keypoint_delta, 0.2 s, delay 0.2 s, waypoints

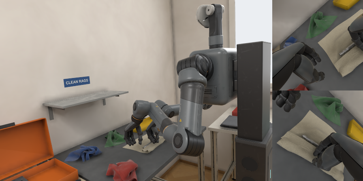R 83 471 1101, 24 95 -18, -74 30 60, 6, tips 17 35 123, 24 58 124, 6 58 125, -14 59 121. L -32 424 996, 15 98 -12, 76 -19 -62, 31, tips 17 -23 123, 26 -70 125, 6 -70 125, -15 -70 121. Base. Camera 502, -1 13 99, 100 8 0

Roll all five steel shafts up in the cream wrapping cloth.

R487500511502499499495502505t500500501i500501500m500500500r500500500 L499501502503499498503500497t500500500i500500500m500501500r500501500 B500500500
